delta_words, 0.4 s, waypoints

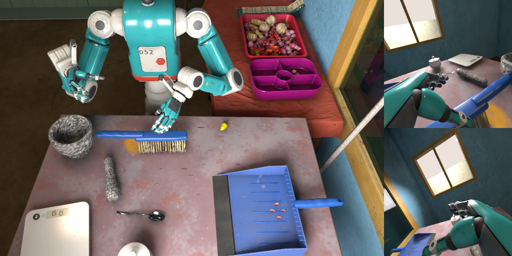R -251 572 631, 94 11 -32, -30 -12 -95, 63, tips 10 -8 81, 14 69 82, 3 70 83, -8 70 80, -19 69 68. L -113 739 661, -67 73 -10, 3 16 99, 63, tips 10 8 81, 14 -69 82, 3 -70 83, -8 -70 80, -19 -69 68. Camera 860, 0 76 65, 100 1 0

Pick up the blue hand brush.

R right 0 L left 15 down 66 near 4 tipaway 0 close 1t500498501i500502500m500502500r500503500l500502501
